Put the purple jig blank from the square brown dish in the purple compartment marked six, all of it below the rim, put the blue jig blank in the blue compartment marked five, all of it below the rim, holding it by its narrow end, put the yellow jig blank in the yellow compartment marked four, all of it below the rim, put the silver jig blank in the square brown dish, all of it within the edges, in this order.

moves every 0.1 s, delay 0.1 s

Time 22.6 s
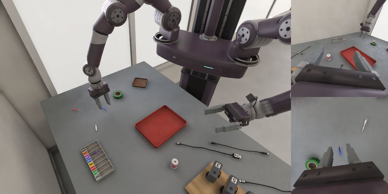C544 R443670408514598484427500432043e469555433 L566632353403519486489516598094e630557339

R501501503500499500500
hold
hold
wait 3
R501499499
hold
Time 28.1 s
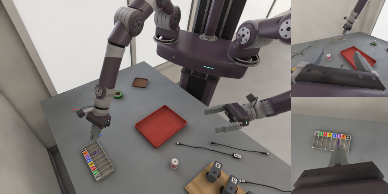C544 R444661347470587460421500561003e486555404 L566632353403519486489516598094e630557339

R500510477501516500500
R500509484500512500500
R500507491500508501500
R500503496500504501500
R500501499500502500500
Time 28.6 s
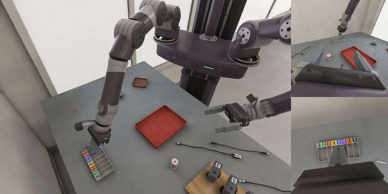C544 R444666337461587470439500579002e487561391 L566632353403519486489516598094e630557339

hold
hold
hold
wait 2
R500500503
hold
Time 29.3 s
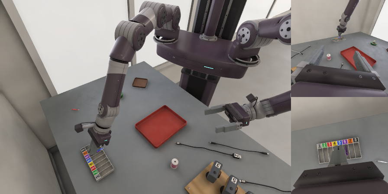C544 R444666336461587471440500580002e488561391 L566632353403518486489516598094e630557339

R499499502
hold
hold
hold
R497505499
R494511496
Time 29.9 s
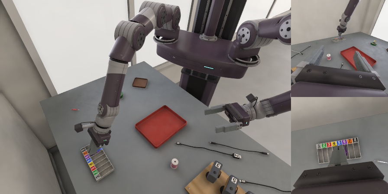C544 R443666336461587471440500580002e487562391 L566632353403518486489516598094e630557339

R494514496
R496514497
R498511499
R500507501
R500504501
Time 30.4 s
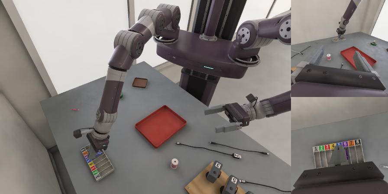C544 R441674335461588471440500580002e486570390 L566632353403519486489516598094e630557339

R500503501
hold
hold
hold
R501499502499500500513
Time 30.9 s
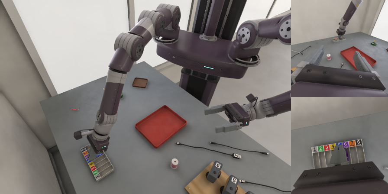C544 R441675334461587471440500580002e486572390 L566632353403518486489516598094e630557339

hold
hold
hold
R500498502
R500492504500501500500
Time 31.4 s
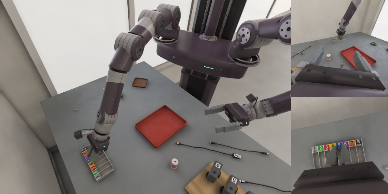C544 R441675334461587470440500580015e486571390 L566632353403518486489516598094e630557339

R500485508500503501500
R499476518499508502500
R498472530498514503500
R497474541498517504500e506472516
R496479548498519504503e506476517
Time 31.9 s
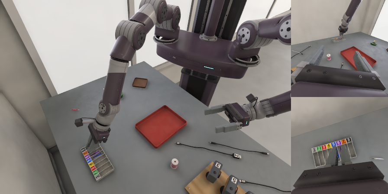C544 R440665343454585475453501588015e488562393 L566632353403518486489516598094e630557339

R495484550499519504500e505481517
R495488552500519504506e504485515 Le499500501
R495491553500520504500
R495493553500520504506
R496495554500520503500
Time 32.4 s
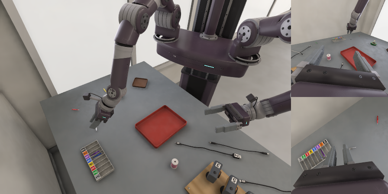C544 R438658369442581490485501599030e491551403 L566632353403518486489516598094e630557339

R496496554501520503506
R496499554501520502500
R495500555501521501505
R495501555501521501500
R496503554501520500503
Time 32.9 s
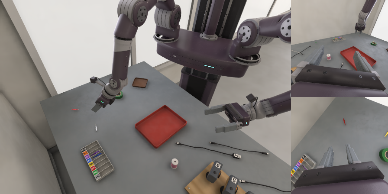C544 R436657397440579512521501598041e489548411 L566632353403518486489516598094e629557339

R497504554501520499500
R497505554500520499500
R497506554500520499500
R497508553500520498500
R497510552499520498500
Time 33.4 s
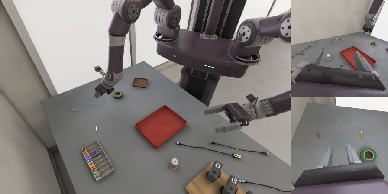C544 R434660425449580532554501584044e482548420 L566632353403518486489516598094e629557339

R497512551498520498500
R498514548498519497500
R499515543498517497500
R499513532499513498500
R499509520499509500500
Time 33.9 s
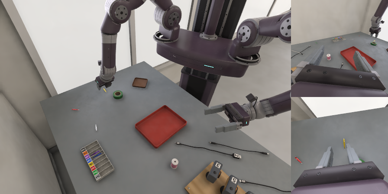C544 R433667449465584543578501562044e473552432 L566632353403518486489516598094e629557339

R500505511500505500500
R501502506
R501500503500501500500
hold
hold
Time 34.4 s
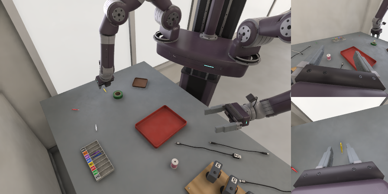C544 R433670453469584544582501557044e470555435 L566632353403519486489516598094e629557339

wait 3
R500500500
hold
hold
R501499500
hold
R500500502500500500492
R496505509
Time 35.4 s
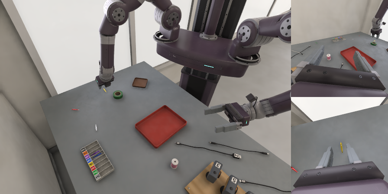C544 R433670453469584544582501557044e470555435 L566632353403518486489516598094e629557339

R493510515500501500478
R494516514
R496519510
R498516506
R500511503
